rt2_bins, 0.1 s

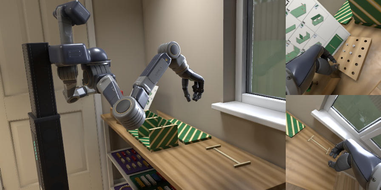R 404 -449 1093, 0 0 -100, 99 -17 0, 14, tips 15 32 125, 23 61 126, 6 61 126, -10 40 66, -22 39 60. L 539 421 824, 0 0 -100, -87 49 0, 0, tips 15 -37 124, 16 -55 126, 7 -44 66, -10 -41 59, -21 -41 53. Base. Camera -341 -1223 1330, 53 83 -20, 83 -55 -6

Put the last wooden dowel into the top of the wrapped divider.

0 128 128 128 128 128 128 216 128 128 128 128 128 128 128 128 128 128 128 128 128 128 128 124 116 140 128 128 128 255 128 128 128 128 128 128 128 128 128 128 128 128 128 128 128 128 128 128
